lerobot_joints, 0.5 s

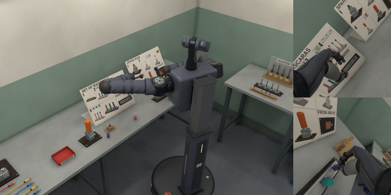R joints 71 26 -95 100 41 -104 128, 530 -134 96, 2 -1 -100, 60 -80 2, 0, tips 21 41 123, 23 52 124, 7 60 125, -10 43 56, -22 42 51. L joints 104 72 -123 129 43 -56 75, 469 280 169, 0 -1 -100, -100 0 0, 31, tips 15 -24 125, 24 -70 125, 7 -70 125, -10 -41 66, -22 -39 60. Torso joints 725. Base. Camera -1286 996 1494, 72 -36 -59, -45 -89 0
{"right_j1.pos": 71.5, "right_j2.pos": 25.7, "right_j3.pos": -94.7, "right_j4.pos": 99.7, "right_j5.pos": 41.3, "right_j6.pos": -104.3, "right_j7.pos": 128.1, "right_grip.pos": 0, "right_thumb_x.pos": 20.9, "right_thumb_y.pos": 41.3, "right_thumb_z.pos": 122.6, "right_index_x.pos": 22.9, "right_index_y.pos": 51.9, "right_index_z.pos": 123.6, "right_middle_x.pos": 6.8, "right_middle_y.pos": 59.7, "right_middle_z.pos": 124.9, "right_ring_x.pos": -10.3, "right_ring_y.pos": 42.8, "right_ring_z.pos": 56.2, "right_little_x.pos": -21.9, "right_little_y.pos": 42.0, "right_little_z.pos": 51.3, "left_j1.pos": 104.5, "left_j2.pos": 71.6, "left_j3.pos": -123.5, "left_j4.pos": 128.9, "left_j5.pos": 43.4, "left_j6.pos": -55.9, "left_j7.pos": 74.8, "left_grip.pos": 32, "left_thumb_x.pos": 15.2, "left_thumb_y.pos": -23.9, "left_thumb_z.pos": 124.7, "left_index_x.pos": 23.9, "left_index_y.pos": -69.8, "left_index_z.pos": 125.5, "left_middle_x.pos": 6.5, "left_middle_y.pos": -69.6, "left_middle_z.pos": 125.0, "left_ring_x.pos": -9.9, "left_ring_y.pos": -40.6, "left_ring_z.pos": 65.6, "left_little_x.pos": -21.5, "left_little_y.pos": -38.8, "left_little_z.pos": 59.8, "t1.pos": 724.9, "forward.pos": 0.0, "left.pos": 0.0, "turn_left.pos": 0.0}

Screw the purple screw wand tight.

{"right_j1.pos": 71.4, "right_j2.pos": 25.7, "right_j3.pos": -94.7, "right_j4.pos": 99.8, "right_j5.pos": 41.0, "right_j6.pos": -104.3, "right_j7.pos": 128.2, "right_grip.pos": 0, "right_thumb_x.pos": 18.2, "right_thumb_y.pos": 55.8, "right_thumb_z.pos": 116.3, "right_index_x.pos": 21.5, "right_index_y.pos": 44.9, "right_index_z.pos": 121.6, "right_middle_x.pos": 5.7, "right_middle_y.pos": 48.4, "right_middle_z.pos": 120.0, "right_ring_x.pos": -10.6, "right_ring_y.pos": 42.7, "right_ring_z.pos": 56.0, "right_little_x.pos": -21.4, "right_little_y.pos": 41.5, "right_little_z.pos": 51.4, "left_j1.pos": 104.5, "left_j2.pos": 71.7, "left_j3.pos": -123.5, "left_j4.pos": 129.0, "left_j5.pos": 43.4, "left_j6.pos": -56.0, "left_j7.pos": 74.8, "left_grip.pos": 32, "left_thumb_x.pos": 14.5, "left_thumb_y.pos": -24.0, "left_thumb_z.pos": 124.7, "left_index_x.pos": 23.9, "left_index_y.pos": -69.5, "left_index_z.pos": 125.5, "left_middle_x.pos": 6.5, "left_middle_y.pos": -69.6, "left_middle_z.pos": 125.0, "left_ring_x.pos": -9.9, "left_ring_y.pos": -40.4, "left_ring_z.pos": 65.0, "left_little_x.pos": -21.3, "left_little_y.pos": -38.7, "left_little_z.pos": 59.8, "t1.pos": 725.0, "forward.pos": -0.1, "left.pos": 0.0, "turn_left.pos": 0.0}
